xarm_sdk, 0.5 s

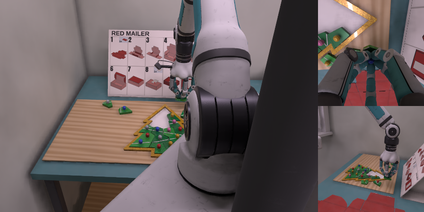R 422 -450 859, 0 0 -100, -41 -91 0, 10, tips 0 -13 146, 12 -4 147, 8 11 146, -8 11 147, -12 -4 146. Base. Camera -73 354 1412, 51 -67 -55, -80 -60 0
arm.set_servo_cartesian([421.9, -450.3, 858.9, -179.9, -0.2, -24.4])
arm.set_gripper_position(55)
arm.move_thumb(0.0, -12.6, 146.2)
arm.move_index(12.1, -4.1, 146.5)
arm.move_middle(7.8, 10.8, 146.2)
arm.move_ring(-7.8, 10.7, 146.6)
arm.move_little(-12.0, -4.0, 146.5)
base.move(0.0, 0.0, 0.0)

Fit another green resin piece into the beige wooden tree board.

arm.set_servo_cartesian([430.0, -377.3, 871.8, -180.0, -0.2, 15.5])
arm.set_gripper_position(0)
arm.move_thumb(0.0, -9.8, 144.2)
arm.move_index(6.4, -2.0, 142.7)
arm.move_middle(5.0, 6.4, 143.4)
arm.move_ring(-4.7, 6.6, 144.3)
arm.move_little(-6.5, -2.1, 142.7)
base.move(0.0, -0.1, 0.0)
